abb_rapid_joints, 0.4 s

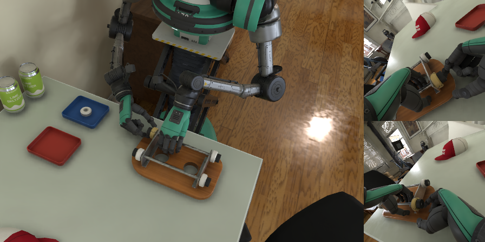R joints -1 18 -23 115 46 -40 40, 420 29 40, -4 89 -46, 100 0 -8, 18, tips 15 25 124, 15 71 126, 7 43 74, -10 40 66, -21 39 59. L joints 16 27 -35 125 3 -85 43, 440 102 32, 0 -1 -100, -100 0 0, 22, tips 15 -28 124, 21 -66 125, 4 -66 125, -12 -66 122, -28 -68 109. Torso joints 221. Camera 1058 320 837, -66 -19 -73, -38 92 10
T_ROB_R: MoveAbsJ [-1.3,18.3,-23.2,115.3,45.7,-39.7,39.9], vmax, fine, tool0;
T_ROB_R: g_MoveTo 17.5;
T_ROB_R: Set_thumb [15.3,24.6,124.4];
T_ROB_R: Set_index [14.8,71.3,125.6];
T_ROB_R: Set_middle [6.6,43.1,73.9];
T_ROB_R: Set_ring [-10.2,40.2,65.9];
T_ROB_R: Set_little [-21.4,39.2,59.3];
T_ROB_L: MoveAbsJ [16.2,27.1,-34.7,124.7,3.0,-85.1,43.2], vmax, fine, tool0;
T_ROB_L: g_MoveTo 22.4;
T_ROB_L: Set_thumb [15.3,-28.2,123.8];
T_ROB_L: Set_index [21.3,-65.5,124.8];
T_ROB_L: Set_middle [4.1,-65.6,125.0];
T_ROB_L: Set_ring [-12.5,-66.4,121.7];
T_ROB_L: Set_little [-27.7,-68.1,109.2];
Set_torso [221.4];

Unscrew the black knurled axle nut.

T_ROB_R: MoveAbsJ [-0.8,17.8,-22.2,119.7,43.1,-44.1,43.6], vmax, fine, tool0;
T_ROB_R: g_MoveTo 18.7;
T_ROB_R: Set_thumb [15.1,23.6,124.6];
T_ROB_R: Set_index [15.5,69.5,125.0];
T_ROB_R: Set_middle [6.5,43.3,73.4];
T_ROB_R: Set_ring [-10.3,40.1,65.9];
T_ROB_R: Set_little [-21.3,38.8,59.6];
T_ROB_L: MoveAbsJ [15.0,27.5,-35.4,123.6,2.0,-83.5,43.7], vmax, fine, tool0;
T_ROB_L: g_MoveTo 31.5;
T_ROB_L: Set_thumb [14.1,-18.1,125.8];
T_ROB_L: Set_middle [4.1,-64.8,125.5];
T_ROB_L: Set_ring [-12.5,-66.3,121.7];
T_ROB_L: Set_little [-27.6,-67.9,109.2];
